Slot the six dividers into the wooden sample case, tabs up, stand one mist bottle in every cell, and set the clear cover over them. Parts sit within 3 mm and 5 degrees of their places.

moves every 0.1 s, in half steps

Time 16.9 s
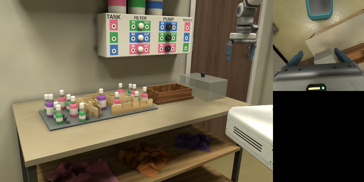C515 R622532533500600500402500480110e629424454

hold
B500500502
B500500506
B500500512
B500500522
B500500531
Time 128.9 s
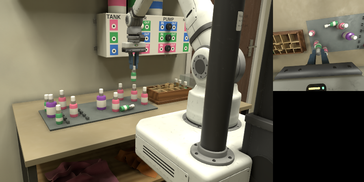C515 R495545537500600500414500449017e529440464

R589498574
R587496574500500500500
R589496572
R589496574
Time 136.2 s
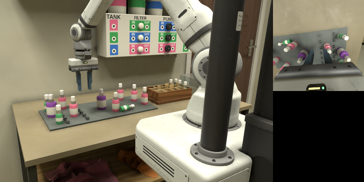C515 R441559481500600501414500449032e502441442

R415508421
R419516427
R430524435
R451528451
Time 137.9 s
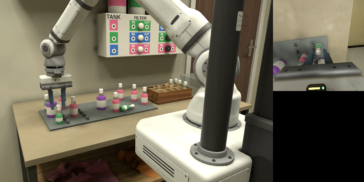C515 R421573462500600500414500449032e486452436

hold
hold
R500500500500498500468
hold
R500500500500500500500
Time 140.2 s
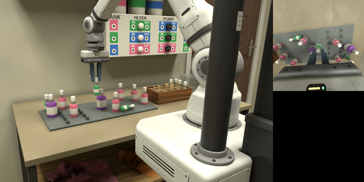C515 R455552495500600500414500449017e510437446

R581492577
R581492579
R581492579
R581490579
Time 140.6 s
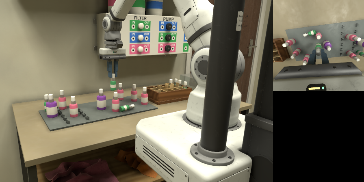C515 R472550511499600500414500449017e518437452

R581490579
R581492579
R581492579
R581492577
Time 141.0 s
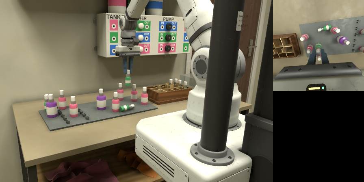C515 R488549528500600500414500449017e525438459

R581492577
R581492579
R581492579
R581492579
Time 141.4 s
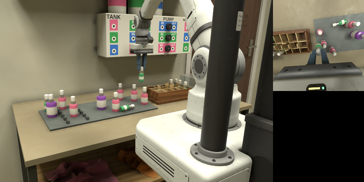C515 R505547544500600500414500449017e532441467

R581492577
R581492579500500498500
R581492579
R581494579500500500500
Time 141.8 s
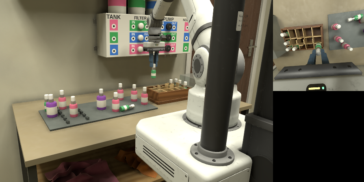C515 R521546560500600500414500448017e539447476

R579498577
R575506571
R566516564
R547522547
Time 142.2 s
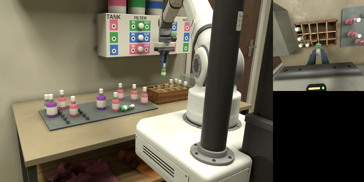C515 R536547574500600500414499449017e545457486

R528524526
R511516509
hold
R500500500
hold
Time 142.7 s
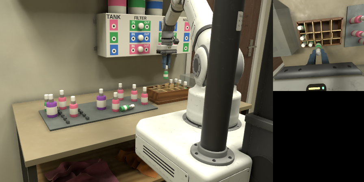C515 R538550576500600500414500448017e547460489

hold
hold
hold
R500516500
R500534500
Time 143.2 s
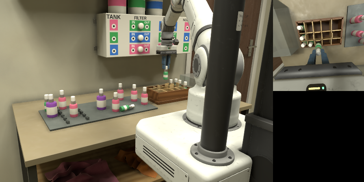C515 R538552576500600500414500449017e547461489

R500542500498500498500
R500534500
R500528500500500500500
R500526498
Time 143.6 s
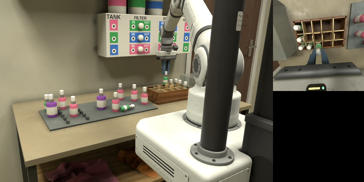C515 R538559576500600499414500449017e547464492

R502526500
R500526500
R500528500
R500530500
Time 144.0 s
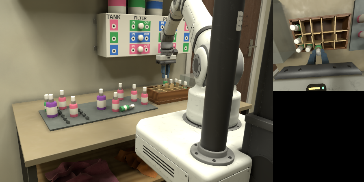C515 R538565576500600499414500449017e547466493

R500532500
R500532498
R500526498
R500518500
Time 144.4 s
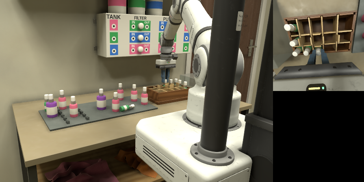C515 R538571576500600499414500449017e546469495

R500510500
hold
hold
R500502500500500500510
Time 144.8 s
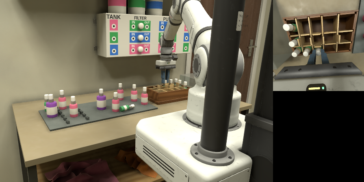C515 R538572576500600500414500449017e546469495

R500502500500500500508
hold
hold
hold
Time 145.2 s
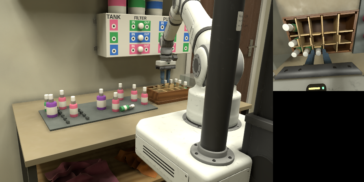C515 R538572576500600500414500449027e546469495

hold
hold
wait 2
R500474500
R498450498500500500507
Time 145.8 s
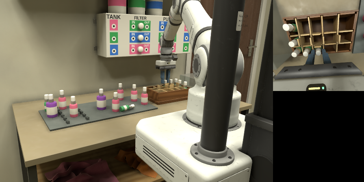C515 R538571576500600499414500449025e546469495

R485430491
R467432480
R435444464
R413462452
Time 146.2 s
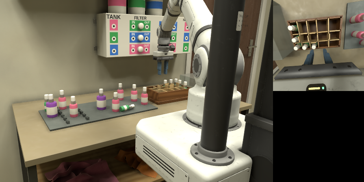C515 R533559574500600500414500449032e543461489

R400482444
R398494443
R396502441
R394502441
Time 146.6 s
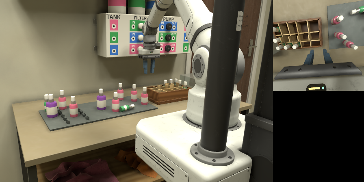C515 R510556561500600500414500449032e534454482

R396504441
R396504443
R398504443
R396504443
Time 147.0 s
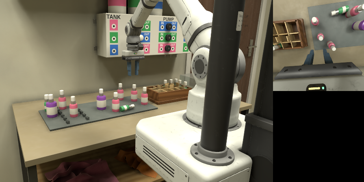C515 R489556549501600500414500449032e524452476

R396504443
R396504443
R396504443
R396504443
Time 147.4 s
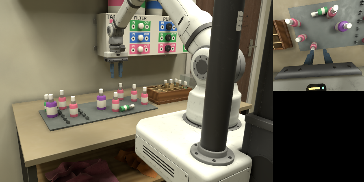C515 R468557537501600500414500449032e513452471

R396504441
R396504441
R396502443
R396504443
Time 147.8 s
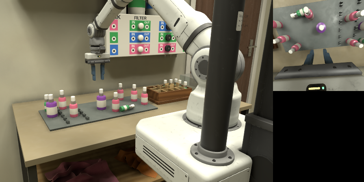C515 R447558525501600499414500449032e502455466

R396504443
R396504443
R396502443502500502500
R396504443
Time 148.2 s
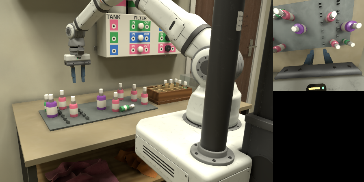C515 R426559513501600500414500449032e491461460

R398504441
R398508443
R404516446
R415526454
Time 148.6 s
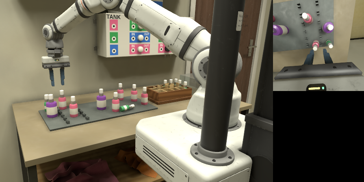C515 R405561501500600500414500449032e480471455

R440530466
R463530480
R485518491
hold
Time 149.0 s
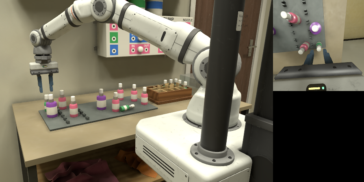C515 R396567496500600500414500449032e474480454

hold
hold
hold
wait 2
R498516500
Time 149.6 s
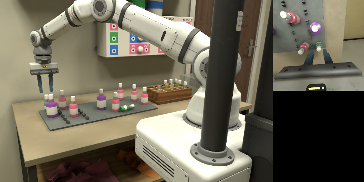C515 R396566496500600500414500449032e474480454

R498534500
R498540498
R500530498
R500516500
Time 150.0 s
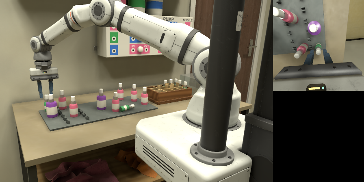C515 R396573496500600500414500449032e473483454

hold
hold
R502498500500500500468
hold
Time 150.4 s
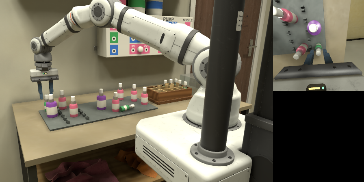C515 R396574496500600500414500449032e473483454

hold
hold
hold
hold
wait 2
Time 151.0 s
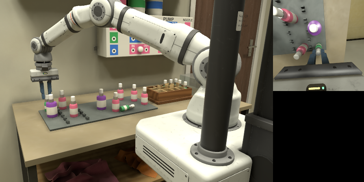C515 R396574496500600500414500449017e473483454

R500476498
R500450500
R500418500
R506406504
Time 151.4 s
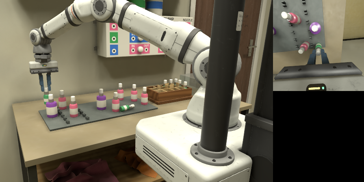C515 R396562496500600500414500449017e474479454

R523408515
R548424527
R575446541
R593466548
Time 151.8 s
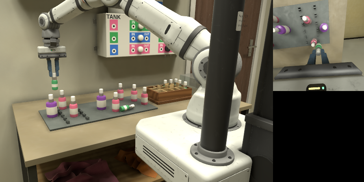C515 R407549503500600500414500448017e482468454

R602482553
R604492555
R604496557
R604496557
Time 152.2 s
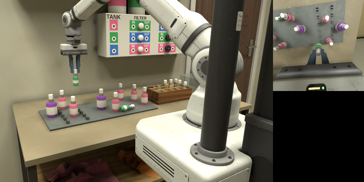C515 R428547514500600500414500449017e494457458

R604496555
R602496555
R602496555
R604496557
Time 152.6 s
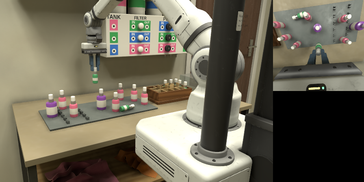C515 R449546526500600500414500449017e505451462

R604496557498500498500
R604496555
R602498555
R602496555
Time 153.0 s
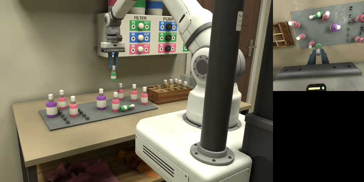C515 R470546537500600499414499449017e515448467

R604496557
R604496557
R604498555
R602496555
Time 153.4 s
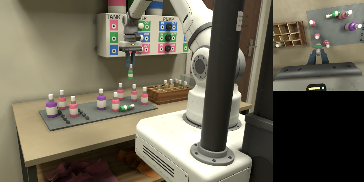C515 R491545549500600499414500449017e525448472

R602496555
R604496557
R604498557
R602502555
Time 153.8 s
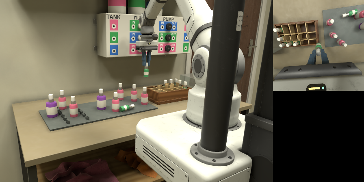C515 R512545561500600499414500448017e534450478

R596510552
R585518546
R562526534
R535528520
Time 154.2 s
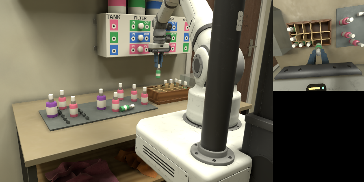C515 R527549570500600499414500449017e542455484

R514518507
hold
hold
hold
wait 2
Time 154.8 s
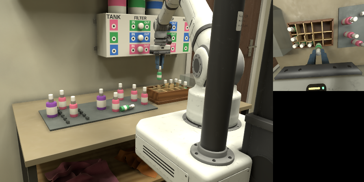C515 R528550570500600499414500449017e542456485

hold
R500516500
R500534500
R500542500
R500534500
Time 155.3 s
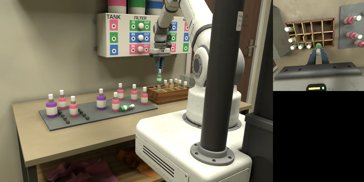C515 R528556570500600499414500449017e542458487

R500526500502500500500
R500526500
R500526500
R500528500
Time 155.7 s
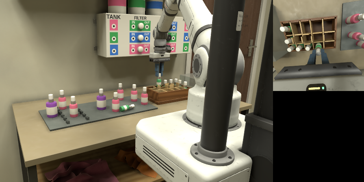C515 R528562570500600500414500449017e542460489

R500528498
R500530498
R500532500
R500532500
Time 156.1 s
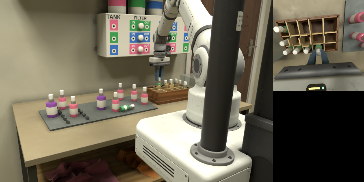C515 R528568570500600500414500449017e541463490

R500526500
R500518500
hold
R502504500
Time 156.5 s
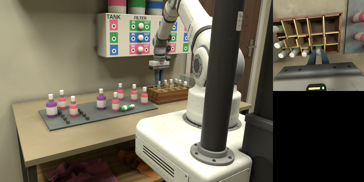C515 R528572570500600500414500449017e541465492

hold
hold
R500500500
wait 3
R500500500500500500510
